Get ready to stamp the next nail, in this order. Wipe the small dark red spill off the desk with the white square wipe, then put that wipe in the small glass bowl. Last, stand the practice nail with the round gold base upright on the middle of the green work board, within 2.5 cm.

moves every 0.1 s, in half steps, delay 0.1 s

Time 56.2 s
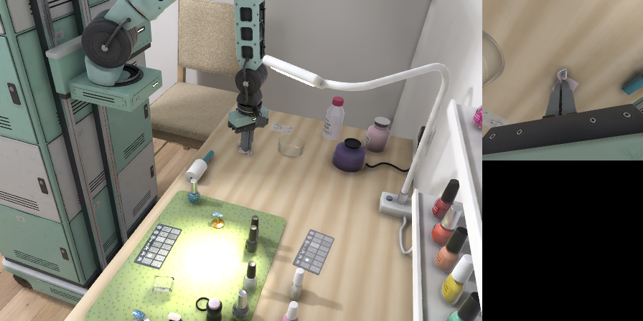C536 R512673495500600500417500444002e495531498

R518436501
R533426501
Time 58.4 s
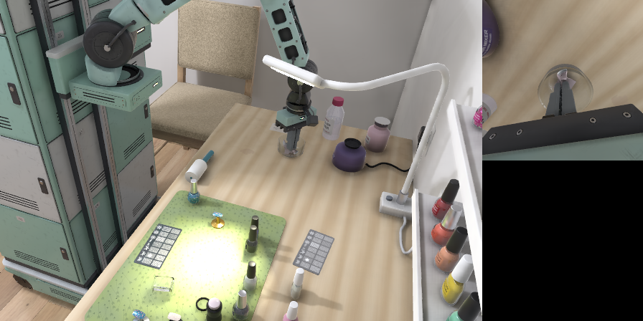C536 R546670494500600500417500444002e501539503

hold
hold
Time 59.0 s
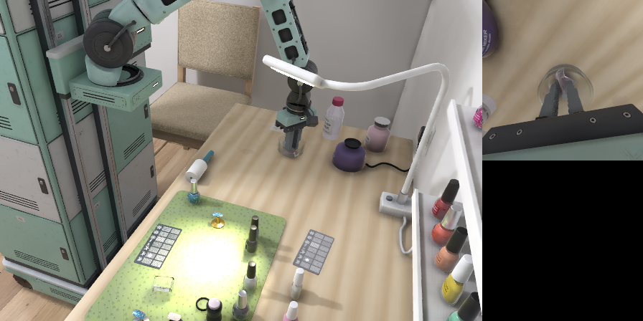C536 R546668493500600500417500444016e501539503

R499440499
R499460499
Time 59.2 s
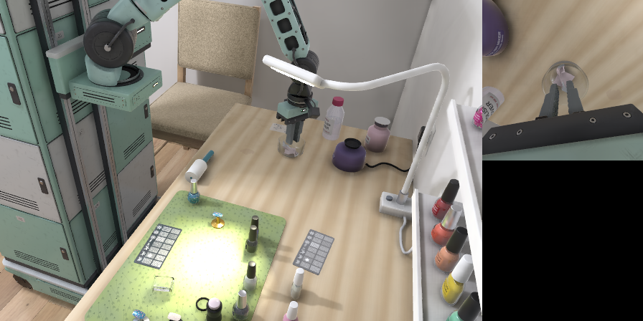C536 R546662493500600500417500444016e498535504

R499482501
hold
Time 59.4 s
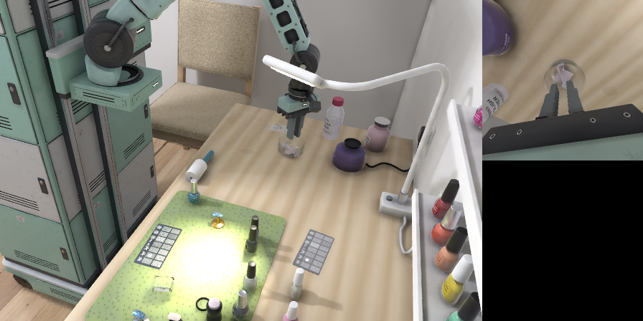C536 R546659493500600500417500444016e495532504

hold
R499498501
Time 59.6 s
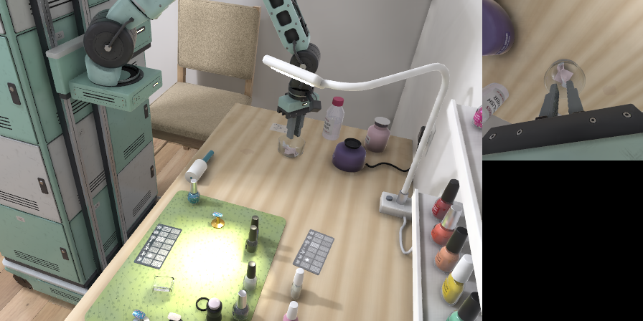C536 R546658493500600500417500444016e495532504

R493496493
R480490478
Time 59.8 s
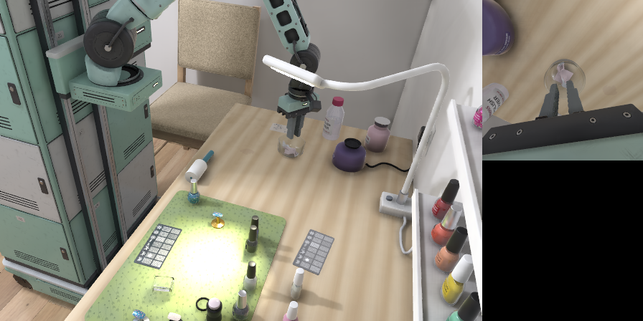C536 R546658493500600500417500444016e495532504

R463490455499496499500
R446494438499490499500
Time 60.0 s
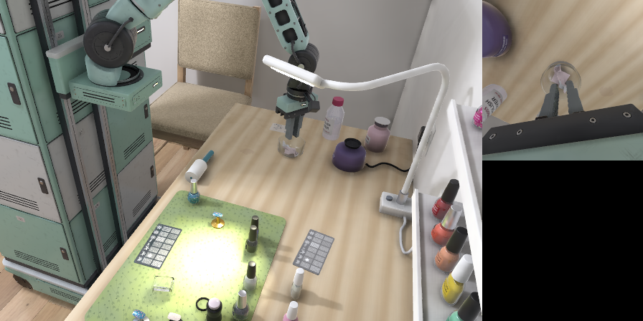C536 R544658491500600500417500444016e494531503

R433498423500484500500
R426500416500480500500
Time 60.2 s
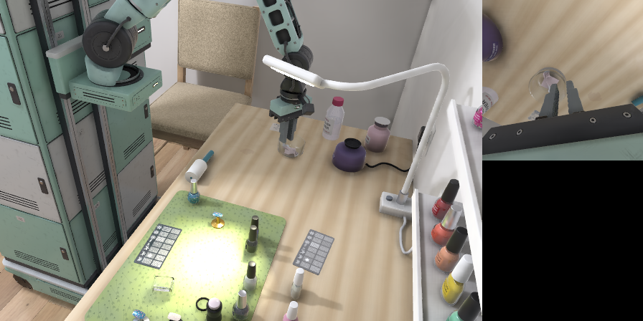C536 R538657484500600500419500441016e492528499

R423502413500476500500
R420504413500472500500
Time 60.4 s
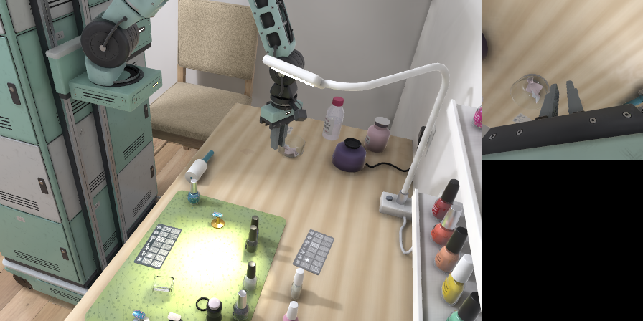C536 R531658475500600500424500435016e490526492

R420502413500468500504
R420502410500468500500
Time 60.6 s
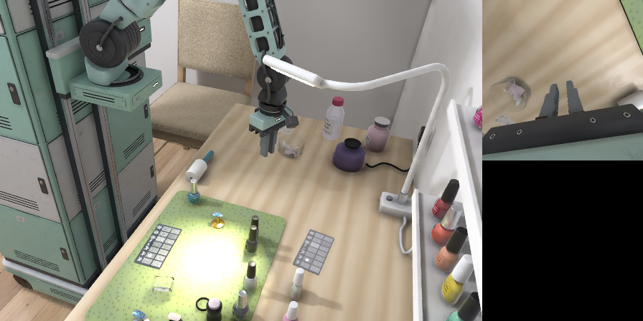C536 R523658467501600500431500428016e487524484

R423502410500468500509
R424502409500468500500
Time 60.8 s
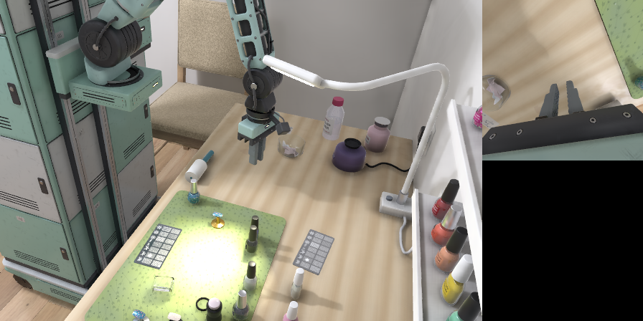C536 R515658458501600500439500421023e484522476

R429500404499468501505
R438498397499470501500
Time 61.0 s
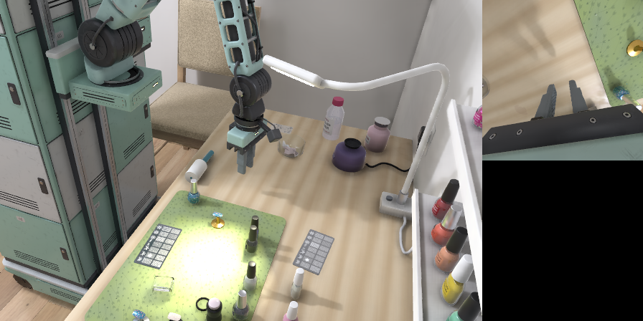C536 R508659449501600500448500414030e480522468

R451496396500474500500
R457496396500478500500
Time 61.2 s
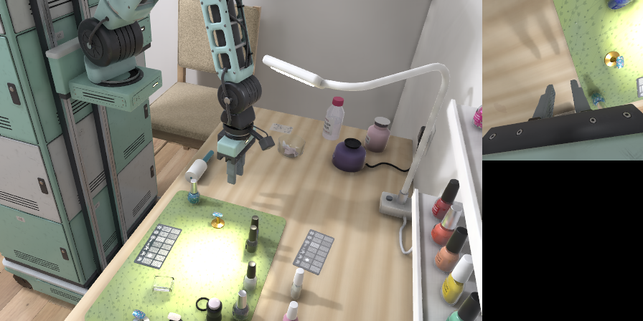C536 R503659439500600500457500410030e475522461

R464498406500482500500
R468498415
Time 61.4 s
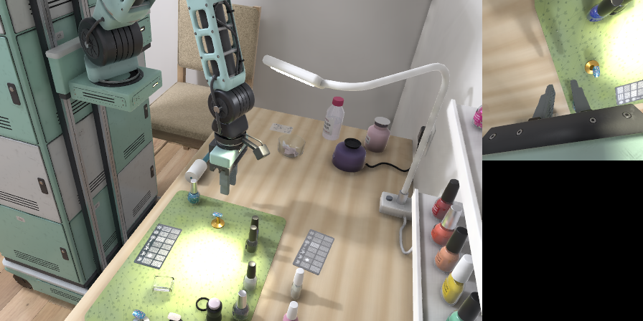C536 R499658429500600500464500407030e471522453

R477502435500494500500
R483506455
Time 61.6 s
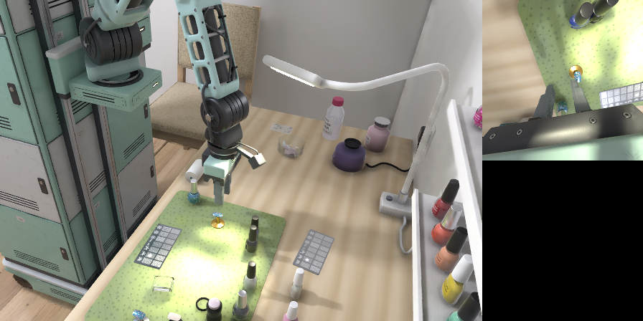C536 R496659421500600500467501406030e467523448

R490508473
R494504489
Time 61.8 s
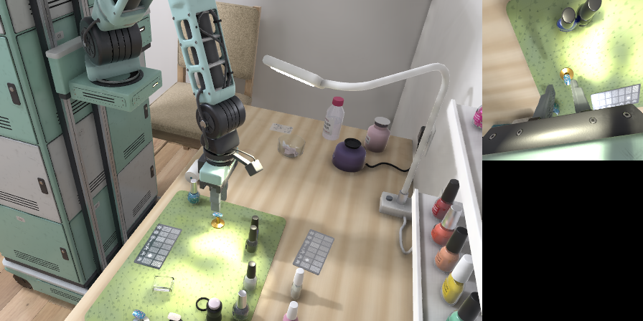C536 R494660417500600501468501405030e465525444

hold
hold
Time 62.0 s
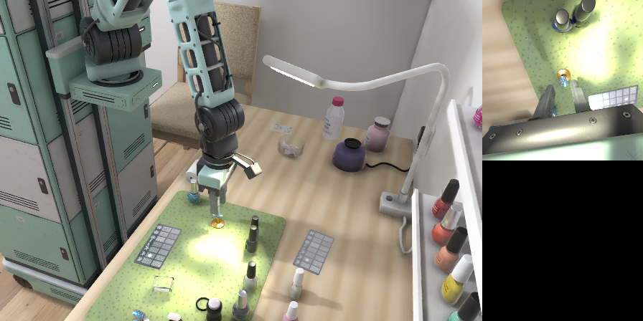C536 R494660416500600501468501405030e465526443

R499498501
R499502501
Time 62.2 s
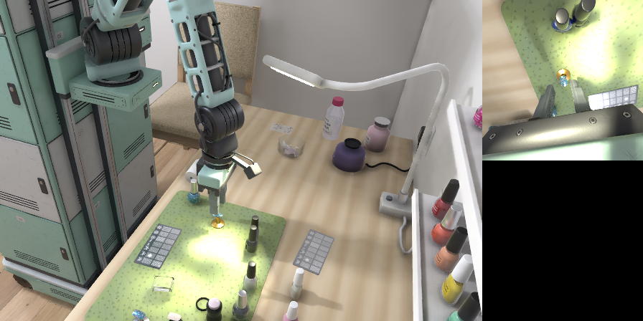C536 R494660416500600500468500405030e465526443

R501516501
R504532504
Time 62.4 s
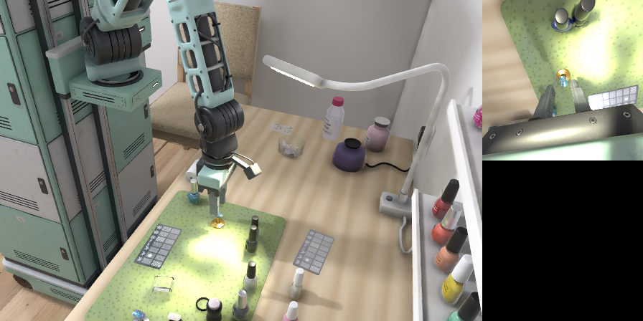C536 R494661416500600500468500405030e465526443

R503540503
R501536501
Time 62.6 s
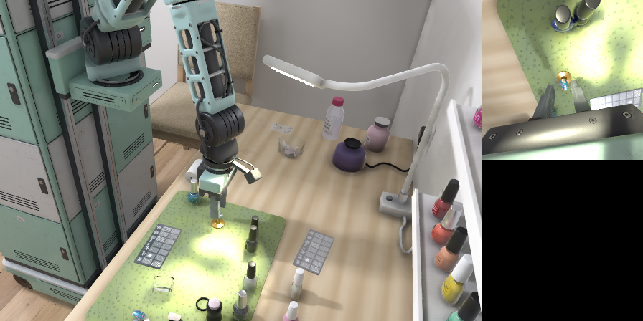C536 R494664416500600500468500405030e467528442

R501522501
hold
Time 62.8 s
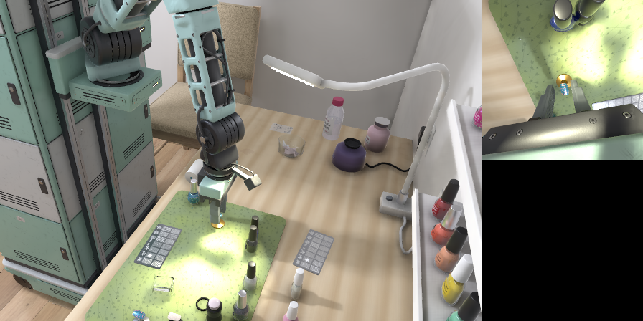C536 R494668416500600500468500405030e469531440

hold
R499496501499500499479
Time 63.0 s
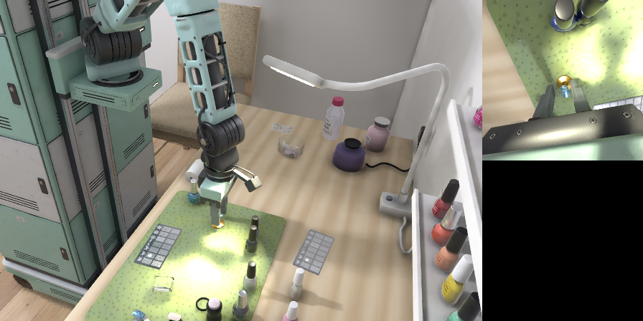C536 R495668416500600500468500405030e470532440

hold
hold
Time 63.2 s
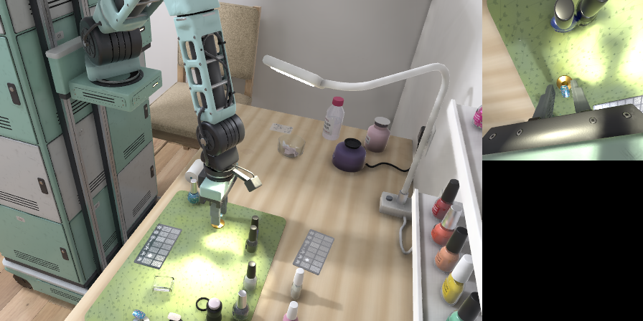C536 R495668416500600500468500405030e469531440

hold
hold
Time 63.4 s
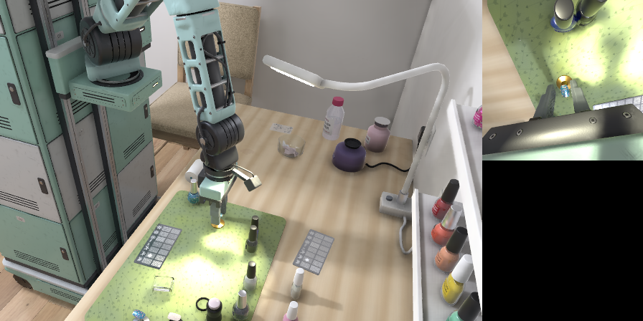C536 R495668416501600500468500405014e469531440

hold
R499496501
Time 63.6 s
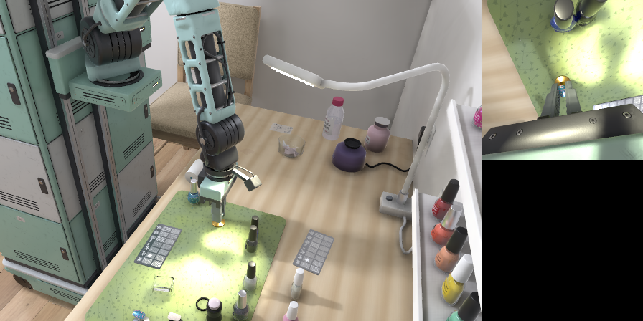C536 R495668416501600500468500405012e469531440

R499486501
R499474501
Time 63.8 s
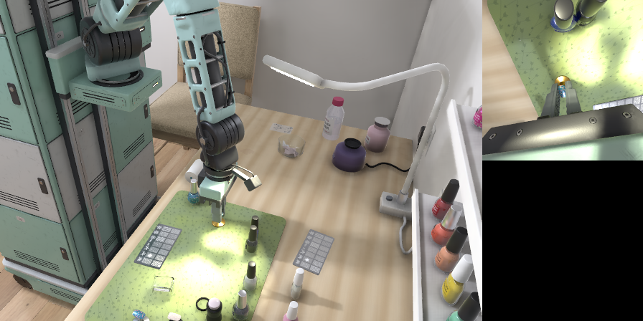C536 R495668416501600500468500405012e469531440

R500468503
R497468503
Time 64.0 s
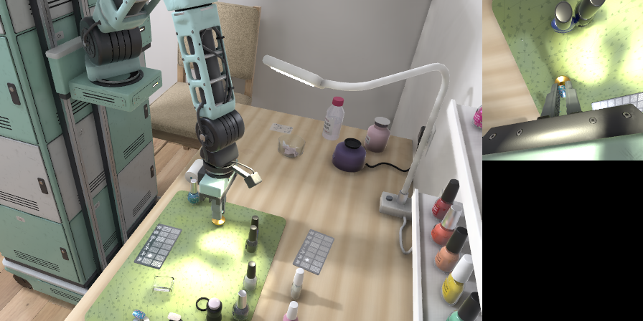C536 R495665416501600500468500405012e468530441

R497478503
hold
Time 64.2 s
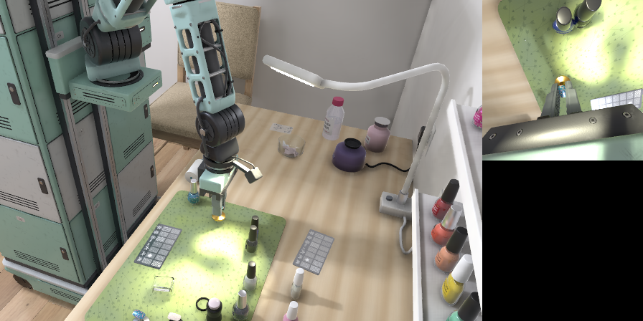C536 R495663416501600500468500405012e467528442

hold
hold
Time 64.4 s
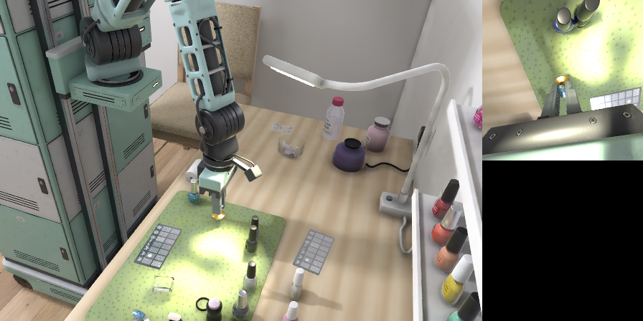C536 R494662416501600500468500405012e466527442

R494498483
R488496460
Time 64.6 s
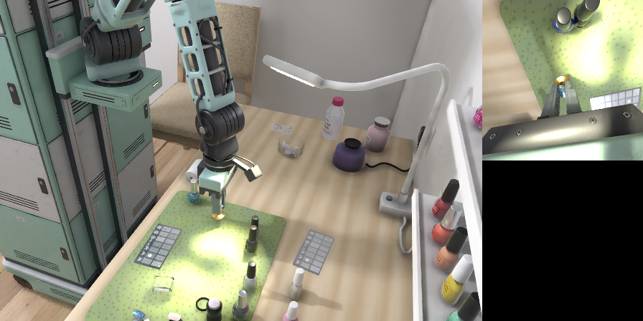C536 R494662416501600500468500405012e466527442

R478496434
R475496420
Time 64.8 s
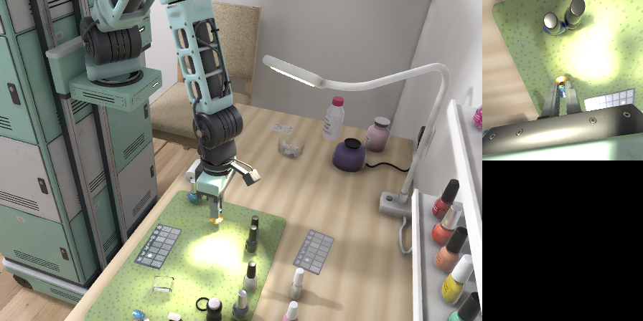C536 R493662411501600500468500405012e465527441

R472496417
R474496421
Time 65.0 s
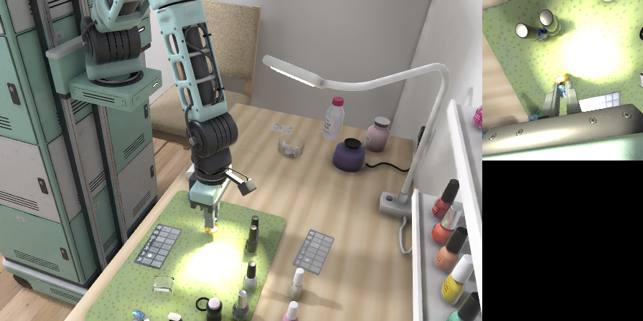C536 R491662403501600500468500405012e462529437

R477502429
R481512439
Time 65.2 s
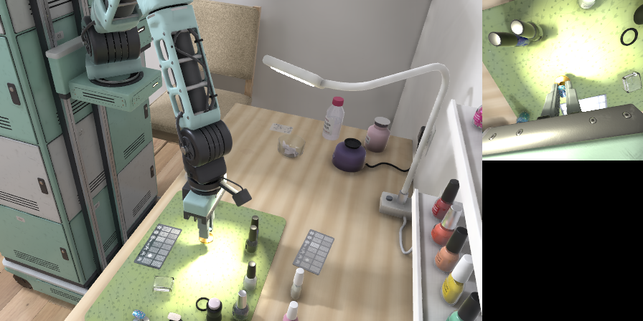C536 R488662395501600500468500405012e459531433

R487522459
R491526475
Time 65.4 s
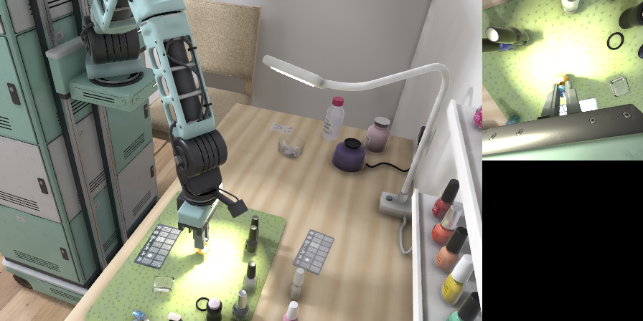C536 R486663389501600500468500405012e458533429

R496524490
R497518497499500501518
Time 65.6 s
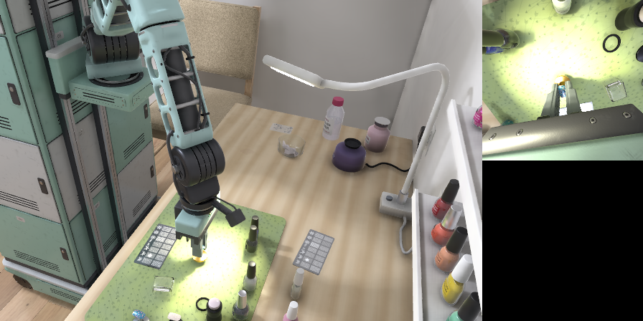C536 R486666387500600500468500405012e457536427

R499510501
hold
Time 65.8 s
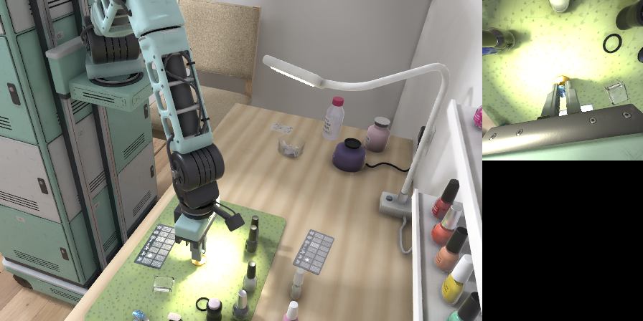C536 R486668387500600500468500405012e458538426

hold
R499500501
